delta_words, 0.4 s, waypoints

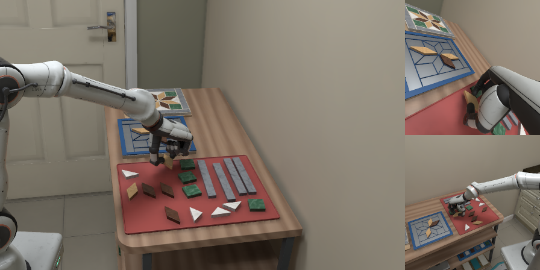R -58 854 1282, 0 100 0, 73 0 68, 12, tips 24 41 155, 25 88 157, 9 62 91, -14 58 81, -31 58 74. Base. Camera 891, 3 50 86, 100 -6 0

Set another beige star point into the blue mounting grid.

R left 15 up 13 away 74 cw 9 close 12t501508497i501493497m500502497r500502498l500501498
